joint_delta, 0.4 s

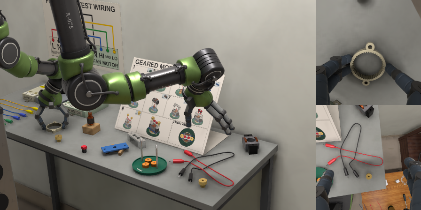R joints 22 0 98 36 -101 55, 494 -311 183, 33 -7 -94, 19 -97 14, 126, tips 0 -75 146, 12 74 147, -12 74 147. L joints 19 -2 71 -30 -95 -47, 337 364 16, 1 0 -100, -84 54 -1, 59, tips 0 38 145, 12 -37 146, -12 -37 146. Torso joints 832. Base. Camera -538 -1267 855, 60 69 -39, 74 -67 -4

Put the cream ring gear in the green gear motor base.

R500500501500500500500 L482470560491495482485t500492499i500508499m500508499 B500500500
